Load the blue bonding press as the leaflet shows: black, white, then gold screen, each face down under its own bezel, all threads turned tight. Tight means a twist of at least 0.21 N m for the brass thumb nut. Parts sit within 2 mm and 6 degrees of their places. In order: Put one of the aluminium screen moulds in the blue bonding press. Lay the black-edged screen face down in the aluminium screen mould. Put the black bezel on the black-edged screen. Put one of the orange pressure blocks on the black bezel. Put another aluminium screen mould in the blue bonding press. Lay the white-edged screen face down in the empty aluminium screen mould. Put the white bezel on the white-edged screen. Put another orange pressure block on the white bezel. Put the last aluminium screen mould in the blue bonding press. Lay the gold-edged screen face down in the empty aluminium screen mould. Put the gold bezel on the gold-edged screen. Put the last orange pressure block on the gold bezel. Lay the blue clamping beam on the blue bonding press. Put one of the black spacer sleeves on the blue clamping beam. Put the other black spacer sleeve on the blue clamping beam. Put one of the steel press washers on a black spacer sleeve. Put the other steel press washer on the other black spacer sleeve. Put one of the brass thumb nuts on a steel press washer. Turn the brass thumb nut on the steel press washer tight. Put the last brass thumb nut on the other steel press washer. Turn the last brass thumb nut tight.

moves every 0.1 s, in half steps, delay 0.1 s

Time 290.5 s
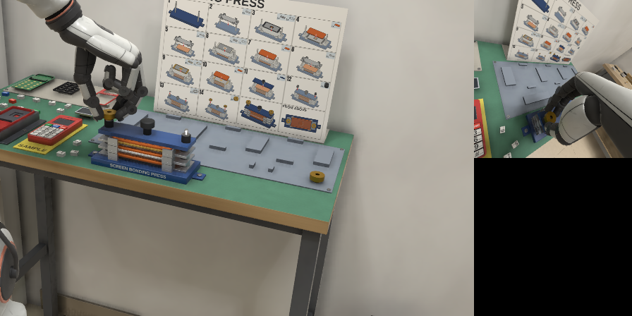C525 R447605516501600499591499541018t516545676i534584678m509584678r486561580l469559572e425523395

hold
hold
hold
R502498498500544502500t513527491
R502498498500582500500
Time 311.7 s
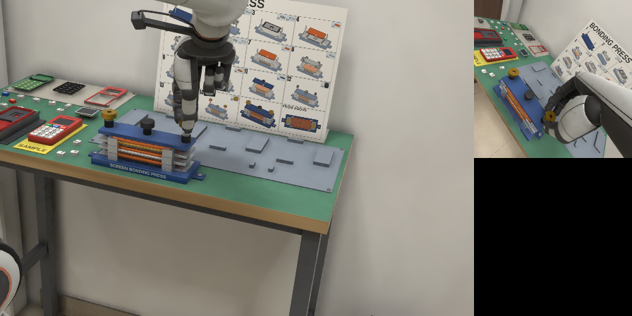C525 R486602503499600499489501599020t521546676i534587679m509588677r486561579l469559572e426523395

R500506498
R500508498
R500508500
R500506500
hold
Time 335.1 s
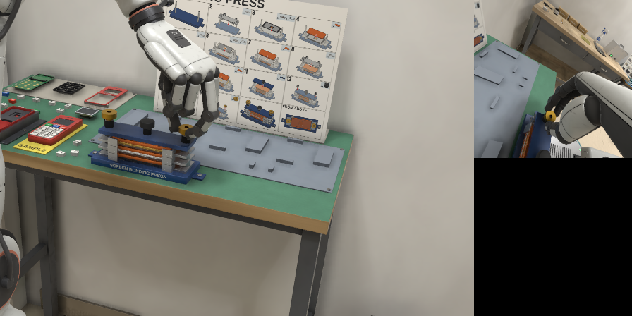C525 R485606504500600500587500451017t516546676i534585678m508585677r486558581l469558573e430526416

Rt508518495i498492497m500492497
Rt501504499i500498499m500498499r500499500l500500501
Rt499499500i500501500m500501500r500499501l500499501
Rt499499500i500502500m500501500
Rt500499500i499502500m500502500
Rt500499500i500502500m500503500l501500500
Rt502494500i499508500m500507500r500499503l501500502
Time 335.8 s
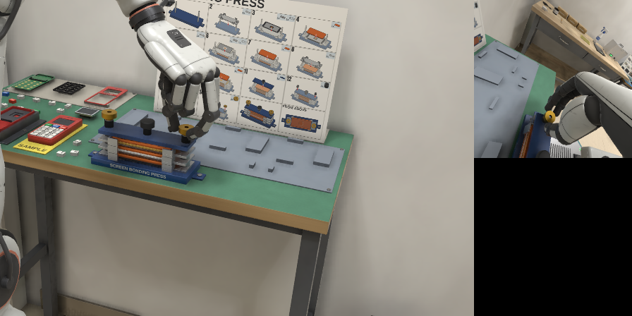C525 R486605503500600500587500450023t516543677i535587678m509587678r486558581l468558573e430526416

Rt504491500i500512500m500509500r500499506
Rt504493500i499508500r500499504l501498507
Rt503497500r500501506l500499505
Rt501500500r500501505l500500504
Rt501501500i500499500r500501505l500500502
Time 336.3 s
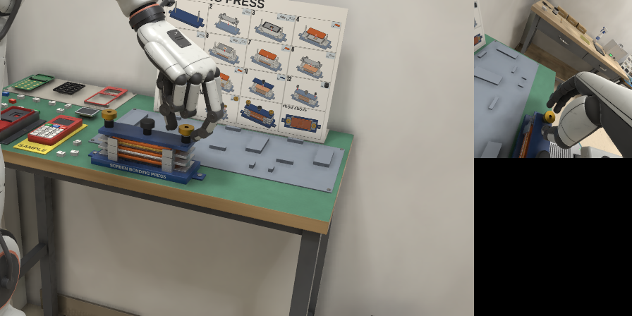C525 R486605503500600500587500450041t520535677i534598678m509597678r486557587l469557579e430526416

R500494498r500500503l500500502
R500482498r500500503l501500502
R500468498500496500500r500499502l501500502
R500460498500488500500l501499501
R500460496500478500500l500499501
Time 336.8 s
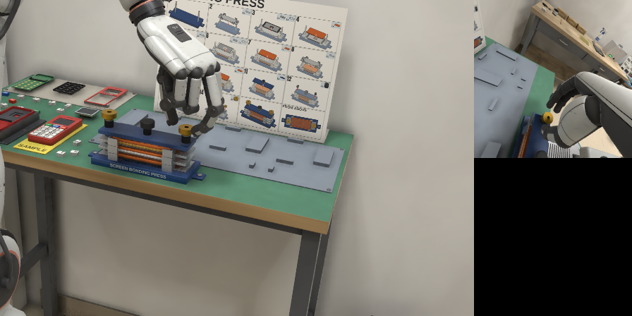C525 R486602503500600500587500451040t521536677i534597678m509597678r486558593l469557583e430526415

R500464496500468500500
R500470496500464500500l501499501
R498472494500464500500
R498470492500464500500
R497472490502462500500
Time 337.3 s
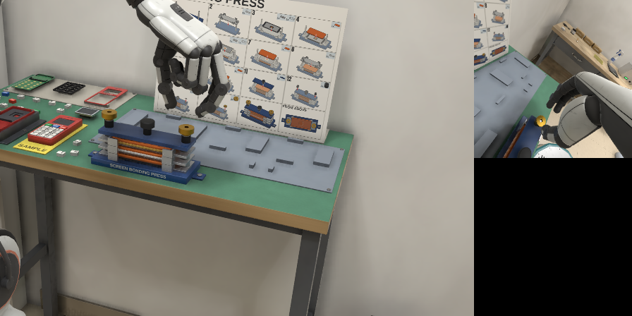C525 R485593503499600498597500478040t521536677i534597678m509597678r486557594l470555584e428524405

R497472488502462498500
R497474484502462498500
R497476482502464500500
R495478480502464500500
R493482478502462500500
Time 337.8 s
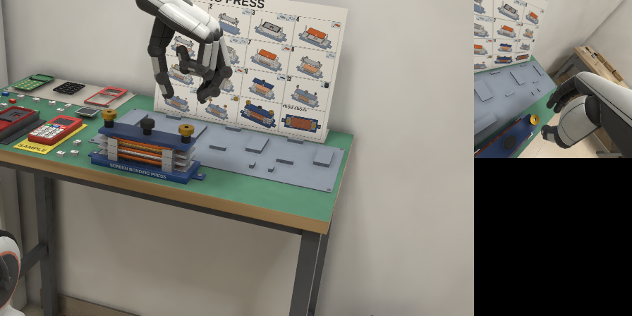C525 R485586500500600498599500513040t521536677i534597678m509597678r486557594l470555584e424523391

R493486474502462500500
R495490472502466500500
R492494470500474500500
R493496472500482500500
hold
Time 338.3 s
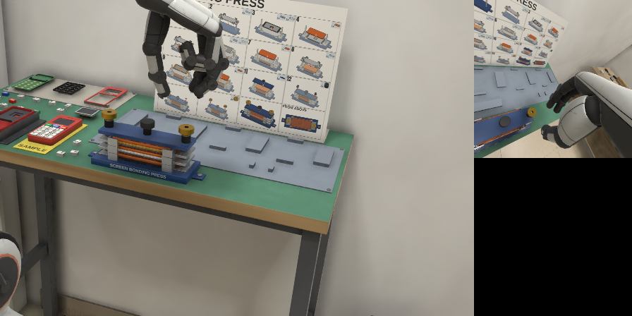C525 R483583493500600499589500545040t521536677i534597678m509597678r486557594l470555584e419525377

R500498494502498500500
hold
hold
hold
hold
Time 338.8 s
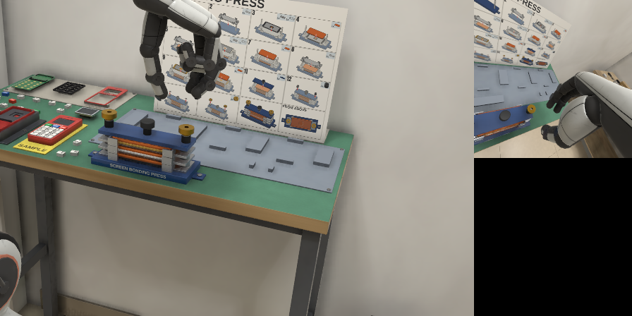C525 R482583491501600499588500548040t521536677i534597678m509597678r486557594l470555584e417525374

R502500500
hold
hold
hold
hold
